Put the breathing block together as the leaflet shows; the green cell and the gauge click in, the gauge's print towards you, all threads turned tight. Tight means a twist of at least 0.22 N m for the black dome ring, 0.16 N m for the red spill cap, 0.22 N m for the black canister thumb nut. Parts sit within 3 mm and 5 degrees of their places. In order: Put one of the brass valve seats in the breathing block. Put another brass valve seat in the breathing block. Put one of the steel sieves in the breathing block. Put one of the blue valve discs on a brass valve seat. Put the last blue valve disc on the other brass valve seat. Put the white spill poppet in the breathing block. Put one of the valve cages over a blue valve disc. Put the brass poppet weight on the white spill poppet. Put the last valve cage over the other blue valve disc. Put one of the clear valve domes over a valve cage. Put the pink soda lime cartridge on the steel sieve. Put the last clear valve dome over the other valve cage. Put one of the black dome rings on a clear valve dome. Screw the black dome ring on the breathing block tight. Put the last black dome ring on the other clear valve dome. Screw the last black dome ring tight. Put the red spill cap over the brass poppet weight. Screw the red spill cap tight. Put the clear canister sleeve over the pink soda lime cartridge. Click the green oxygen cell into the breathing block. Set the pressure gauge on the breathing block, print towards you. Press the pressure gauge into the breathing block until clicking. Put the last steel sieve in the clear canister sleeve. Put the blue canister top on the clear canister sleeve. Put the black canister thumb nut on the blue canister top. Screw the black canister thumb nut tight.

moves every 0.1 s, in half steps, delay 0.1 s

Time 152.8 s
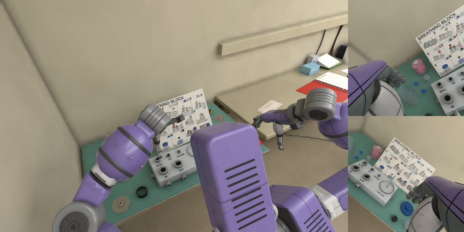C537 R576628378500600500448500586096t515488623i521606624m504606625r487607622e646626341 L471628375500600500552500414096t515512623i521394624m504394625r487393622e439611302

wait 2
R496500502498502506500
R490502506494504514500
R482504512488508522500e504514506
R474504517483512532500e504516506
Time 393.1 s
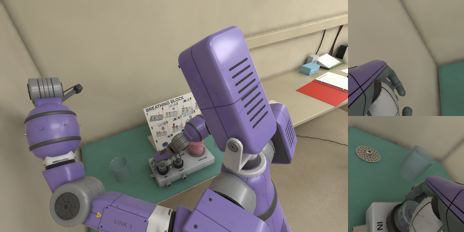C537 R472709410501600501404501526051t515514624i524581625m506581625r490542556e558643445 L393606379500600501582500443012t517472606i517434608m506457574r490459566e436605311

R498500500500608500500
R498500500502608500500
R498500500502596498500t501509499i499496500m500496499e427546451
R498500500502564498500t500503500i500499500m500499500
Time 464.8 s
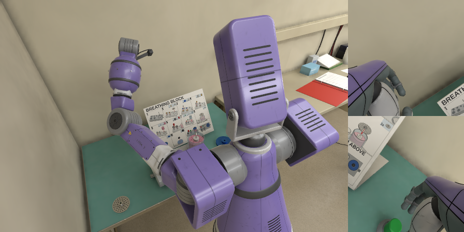C537 R585707506500600500450500586043t515517624i523576625m506576625r490540566e624670417 L446606462500600500543500410012t517472606i517434608m506457574r490459566e450605382

R500534502
R500540500
R500536500
R500530500
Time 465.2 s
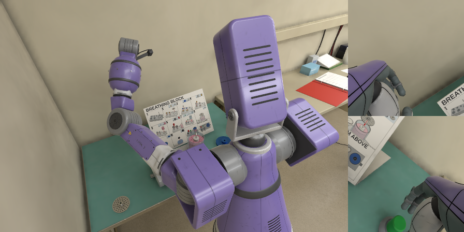C537 R585713506501600501449500586043t515517624i523576625m506576625r490540566e623671417 L446606462500600500543500410012t517472606i517434608m506457574r490459566e450605382

R500516500
hold
hold
Rt500503500i500498500m500498500
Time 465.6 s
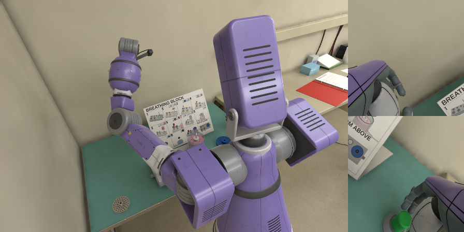C537 R585717506501600501449500586043t515517624i523576625m506576625r490540566e622672416 L446606462500600500543500410012t517472606i517434608m506457574r490459566e450605382

Rt500505500i500495500m500495500
hold
Rt500504500i500495500m500495500
Rt500504500i500495500m500495500
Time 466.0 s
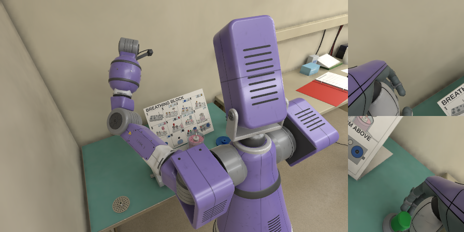C537 R585717506501600501449500586034t515522624i523571625m506572625r490540566e622672416 L446606462500600500543500410012t517472606i517434608m506457574r490459566e450605382

Ri500495500m500495500
Rt500504500i500495500m500495500
Rt500504500i500495500m500495500
Rt500499500i501500500m500495500
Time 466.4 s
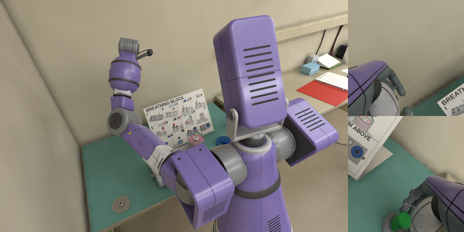C537 R585717506501600501449500586025t515525624i523566626m506565625r490540566e622672416 L446606462500600500543500410012t517472606i517434608m506457574r490459566e450605382

Rt500501500i500499500m500499500
Rt501515496i499493498m500495498r500501499
Rt502528491i498487496m499490495r500500497
Rt502524492r500500497
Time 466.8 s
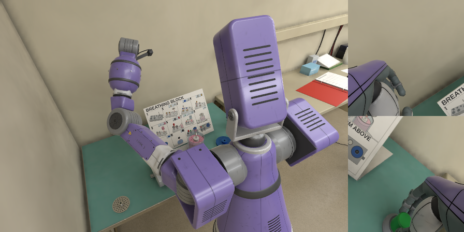C537 R585717506501600501449500586022t515527624i524564625m506563625r490540565e622672416 L446606462500600500543500410012t517472606i517434608m506457574r490459566e450605382

Rt503526491i498486495m499488494r500500497
R500496500m500489495r500500497
R498478500r500500497
R498454500r500500497
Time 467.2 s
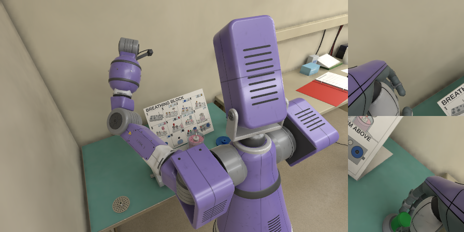C537 R585716506501600500449500586021t515528624i524564625m506563625r490540561e622672416 L446606462500600500543500410012t517472606i517434608m506457574r490459566e450605382

R496426498e506488510
R492406496m500489495r500501497
R484394488t503528490i498485495m500488495
R472392483t503531487i497484494m499486493r500501498
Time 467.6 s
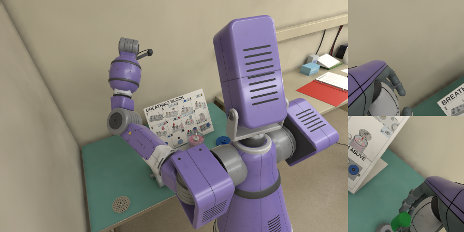C537 R584700506501600501449500586021t515528624i524564625m506563625r490541558e624670418 L446606462500600500543500410012t517472606i517434608m506457574r490459566e450605382

R457402473t504535485i497482493m499484492r500501499
R443408465r500502499
R431424455i497481493
R421442448
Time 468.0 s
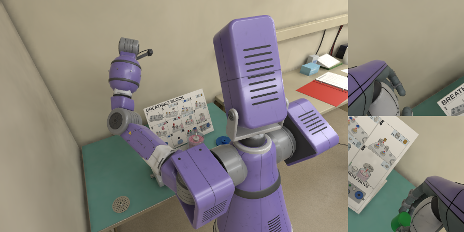C537 R575681499501600501449500586020t515528624i525564625m507563625r490543556e623666422 L446606462500600500543500410012t517472606i517434608m506457574r490459566e450605382

R413458444
R407470440
R405484440
R405492438
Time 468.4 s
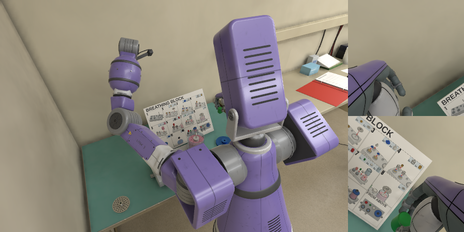C537 R557672488501600501449500586020t515528624i524564625m507563625r490543556e616666425 L446606462500600500543500410012t517472606i517434608m506457574r490459566e450605382

R401498436
R403500438
R405500438
R403500438
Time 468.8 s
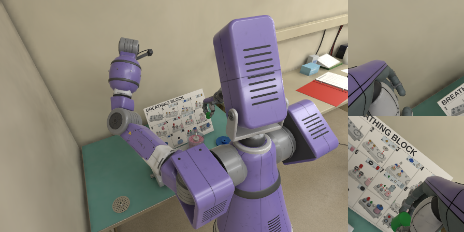C537 R537672475501600501449500586020t515528624i524564625m507563625r490543556e604669426 L446606462500600500543500410012t517472606i517434608m506457574r490459566e450605382

R403500436
R403500436
R403500438
R405500440e426492497
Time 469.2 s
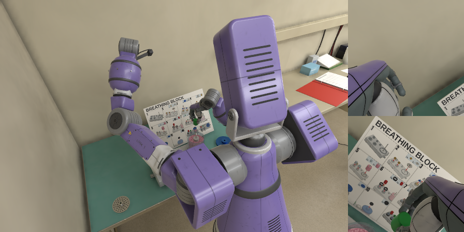C537 R517672461501600501449500586020t515528624i524564625m507563625r490543556e588671426 L446606462500600500543500410012t517472606i517434608m506457574r490459566e450605382

R405500438e438474511
R405502438t505535485e446460521
R403508438e448454523
R407520440498500502500e448456517
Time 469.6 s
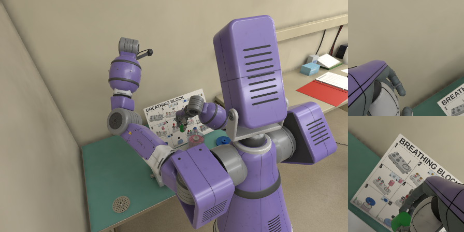C537 R498672449501600501449500586020t515528624i524564625m507563625r490543556e574667427 L446606462500600501543500410012t517472606i517434608m506457574r490459566e450605382

R415540444e454462513
R427562451e464480499
R447584465e478508484
R468588479
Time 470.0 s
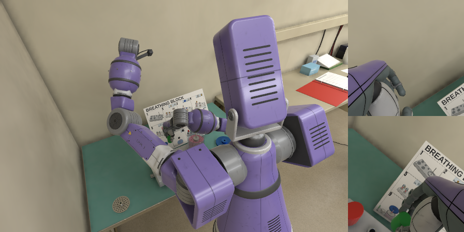C537 R481682437501600500449500586020t515528624i524564625m507563625r490543556e564659429 L446606462500600500543500410012t517472606i517434608m506457574r490459566e450605382

R488578490
R496558496
R500534500
hold
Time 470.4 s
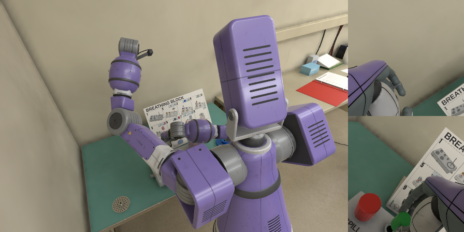C537 R478696436501600500449500586020t515528624i524564625m507563625r490543556e564664425 L446606462500600500543500410012t517472606i517434608m506457574r490459566e450605382

hold
hold
R500508500
R498518502502500500500
R498524502
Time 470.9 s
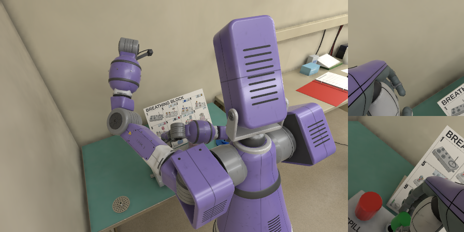C537 R478697436500600500449500586020t515528624i524564625m507563625r490543556e564665424 L446606462500600500543500410012t517472606i517434608m506457574r490459566e450605382

R498522502
R500522500
R500522500
R500520500
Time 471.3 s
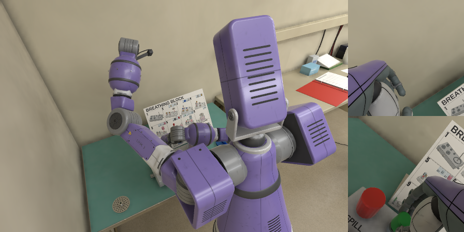C537 R478702436500600501449499586020t515528624i524564625m507563625r490543556e565667423 L446606462500600500543500410012t517472606i517434608m506457574r490459566e450605382

R500518500
R500520500
R500524500
hold
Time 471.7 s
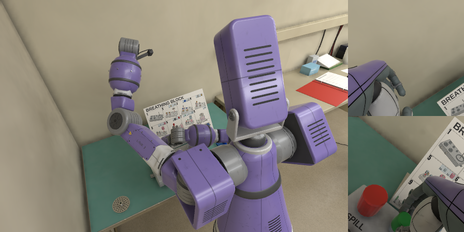C537 R478704436500600501449499586020t515528624i524563625m507563624r490543556e565668423 L446606461500600500543500410012t517472606i517434608m506457574r490459566e450605382

hold
R500508500
R500504500
R500498500
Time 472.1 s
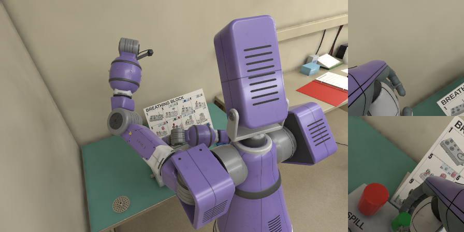C537 R478705436500600501449499586020t515528624i524563625m507563624r490543556e565668422 L446606462500600500543500410012t517472606i517434608m506457574r490459566e450605382

R500494500
R500494500
hold
hold
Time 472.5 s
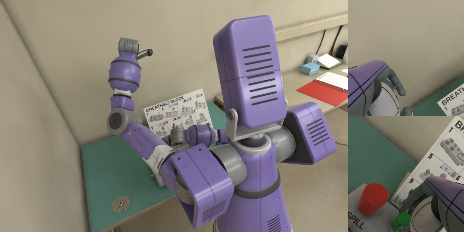C537 R478705436501600501449500586020t515528624i524564625m507563625r490543556e565668422 L446606462500600500543500410012t517472606i517434608m506457574r490459566e450605382

hold
hold
R500500500
hold
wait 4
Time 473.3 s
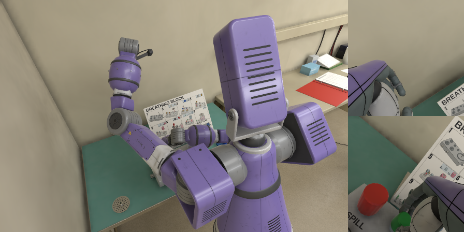C537 R478705436500600501449499586020t515528624i524564625m507563625r490543556e565668422 L446606462500600500543500410012t517472606i517434608m506457574r490459566e450605382

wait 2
Rt504534486i497483494m499484493
Rt501517495i499491497m499492497
Rt500499500i500501500m499500500
Rm500501500
Rt500499500i500501500m501502500
Rt500499500i500502500m501502500
Rt500498500i500503500m500503500
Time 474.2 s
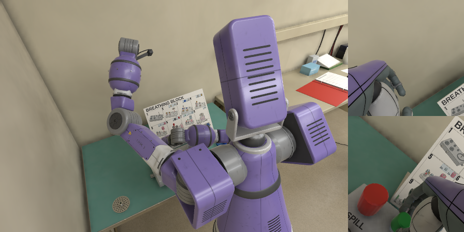C537 R478705436500600501449499586025t515525624i525566625m507566625r490543556e565668422 L446606462500600500543500410012t517472606i517434608m506457574r490459566e450605382

Rt500492500i499509500m500509500r500498504
Rt500493500i499507500r500497506
Rt500496500r500497507
Rm499501500r500499506
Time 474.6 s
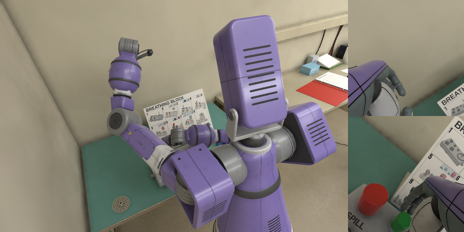C537 R478705436500600501449499586040t515519624i524574626m507574625r490541560e565668422 L446606462500600500543500410012t517472606i517434608m506457574r490459566e450605382

hold
hold
R500484500r500500501
R500460500i500501500m500501500
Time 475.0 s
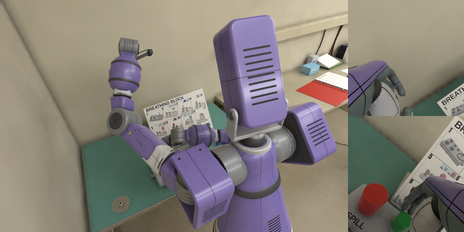C537 R478705436500600501449499586040t515519624i524574625m506574625r490540565e565668422 L446606462500600500543500410012t517472606i517434608m506457574r490459566e450605382

R502430500500492500500t500494500i500506500m500506500
R508408502500482500500t500490500i500511500m500511500
R522398508500472500500i500509500
R542398515500466498500e539456549
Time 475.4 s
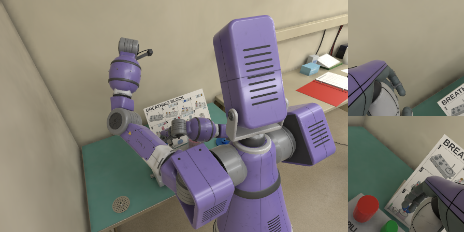C537 R479689436500600501442499582055t515512624i524582626m506582625r490540566e565664426 L446606462500600500543500410012t517472606i517434608m506457574r490459566e450605382

R564412523500464498500
R583430530500462500500
R599454536498460500500
R607478538498462500500
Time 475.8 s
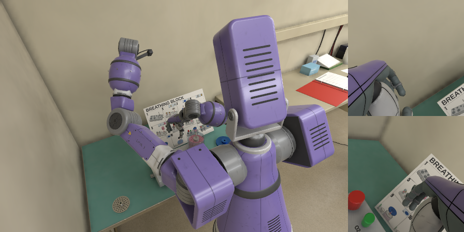C537 R493673441500600502423498564061t515509624i524585626m506585625r490540566e577657435 L446606462500600500543500410012t517472606i517434608m506457574r490459566e450605382

R613490540498462500500
R613498540498462498500
R613500540498462498500
R611502538500462500500
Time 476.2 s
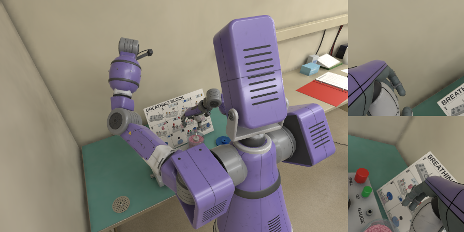C537 R515671449500600501409499541061t515509624i524585626m506585625r490540566e603654438 L446606462500600500543500410012t517472606i517434608m506457574r490459566e450605382

R611502540500462500500
R611502540498462498500
R613500540498462498500
R613500540500462500500
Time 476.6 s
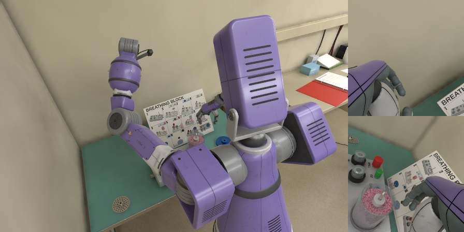C537 R538671458500600501401500515061t515509624i524585626m506585625r490540566e626649433 L446606462500600500543500410012t517472606i517434608m506457574r490459566e450605382

R613500540500460500500
R613500540500460500500
R609502538498460498500
R609504538500462498500
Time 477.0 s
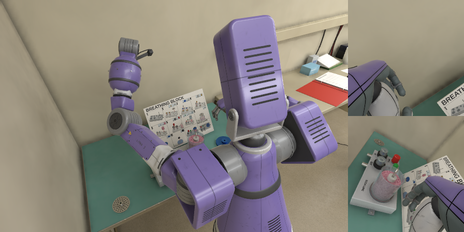C537 R561671466499600501401499488061t515509624i524585626m506585625r490540566e639642427 L446606462500600500543500410012t517472606i517434608m506457574r490459566e450605382

R611510538500460498500
R609522538500460498500
R601538536500462498500
R595556534500462498500
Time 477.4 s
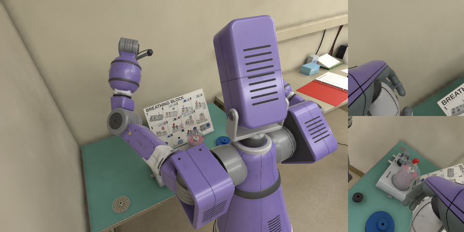C537 R583673474499600500408499461061t515509624i524585626m506585625r490540566e642639425 L446606462500600500543500410012t517472606i517434608m506457574r490459566e450605382

R583576528500460498500
R564594523500460496500
R542604515500462496500
R524606510502462496500
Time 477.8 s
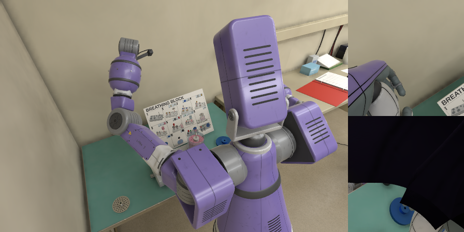C537 R599690479499600500421499438061t515509624i524585626m506585625r490540566e638642428 L446606462500600500543500410012t517472606i517434608m506457574r490459566e450605382

R510594504502468498500
R502574502502476498500
R500546500500486498500
hold
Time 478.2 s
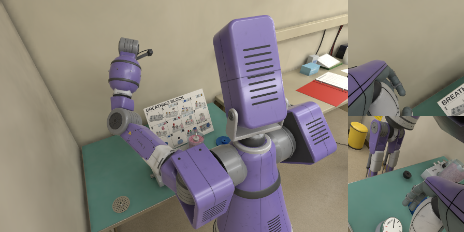C537 R601707480499600500435499424061t515509624i524585626m506585625r490540566e629648431 L446606462500600500543500410012t517472606i517434608m506457574r490459566e450605382

R500504500
hold
hold
R498506500502500498500
R498518502
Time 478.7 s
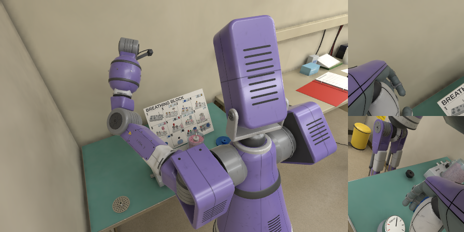C537 R602708480499600500436499423061t515509624i524585626m506585625r490540566e627649432 L446606462500600500543500410012t517472606i517434608m506457574r490459566e450605382

R498530502
R498538502500502498500
R498538500
R498534500
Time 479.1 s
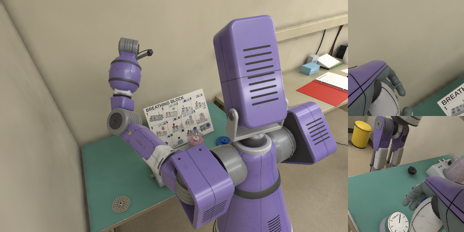C537 R601713480501600501436501423061t515509624i524585626m506585625r490540566e625650432 L446606462500600500543500410012t517472606i517434608m506457574r490459566e450605382

R500522500
R500510500
hold
Rt500502500
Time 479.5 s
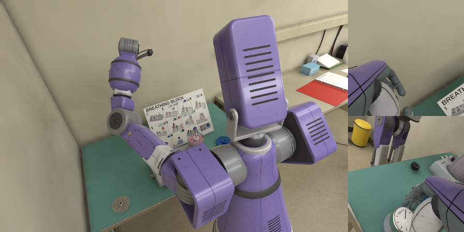C537 R601718480501600501436501423061t515509624i524585626m506585625r490540566e622652433 L446606462500600500543500410012t517472606i517434608m506457574r490459566e450605382

Rt500506500i500495500m500495500
hold
Rt500505500i500495500m500495500
Rt500504500i500495500m500495500
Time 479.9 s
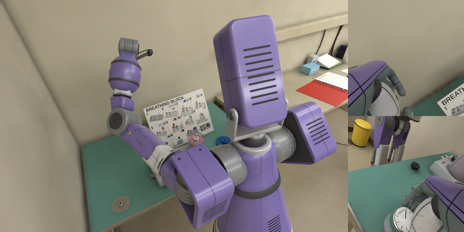C537 R601718480501600501436501423052t515514624i524580626m506581625r490540566e622652433 L446606462500600500543500410012t517472606i517434608m506457574r490459566e450605382

Rt500504500i500495500m500495500
Rt500504500i500495500m500495500
Rt500504500i500494500m500495500
Rt500499500i500499500m500495500
